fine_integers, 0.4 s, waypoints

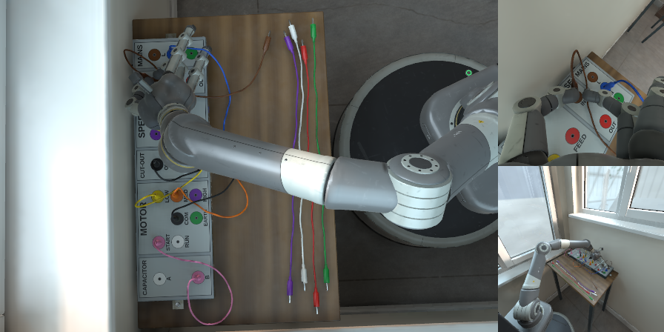R 665 -389 76, 4 -70 -71, -96 -22 16, 3, tips 0 -15 158, 30 124 158, 0 12 160, -30 121 160. Base. Camera 614 12 1373, -4 -11 -99, -90 43 -1
66516,-38877,7550,19737,-14759,6590,345,0,-1466,15799,3034,12351,15813,0,1209,16015,-3034,12087,16042,0,0,0

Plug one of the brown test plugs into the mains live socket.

66546,-38881,6677,19734,-14769,6601,0,0,-876,15818,3034,12520,15694,0,393,16035,-3034,12472,15667,2,1,1
